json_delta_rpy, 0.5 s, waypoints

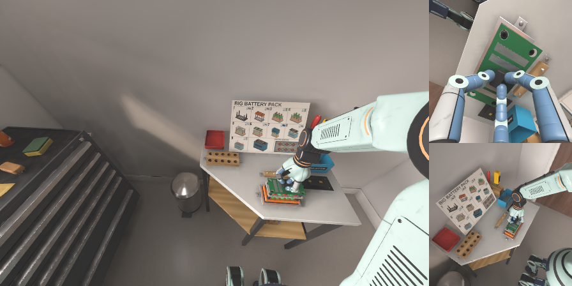R 375 -71 116, -3 0 -100, 100 0 -3, 16, tips 0 -19 146, 12 9 145, -12 9 144. Base. Camera 54 216 682, 69 5 -72, 7 -100 0

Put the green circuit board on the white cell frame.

{"arm": {"position": {"x": 0.6, "y": -0.3, "z": -13.5}, "rotation": {"roll": 0.1, "pitch": 0.5, "yaw": -0.2}, "grip": 0.01, "thumb": {"thumb_x": 0.0, "thumb_y": 6.1, "thumb_z": -2.6}, "index": {"index_x": -2.3, "index_y": -4.0, "index_z": -1.7}, "middle": {"middle_x": 2.3, "middle_y": -3.4, "middle_z": -1.7}}, "base": {"forward": 0.4, "left": 0.6, "turn_left": 0.0}}
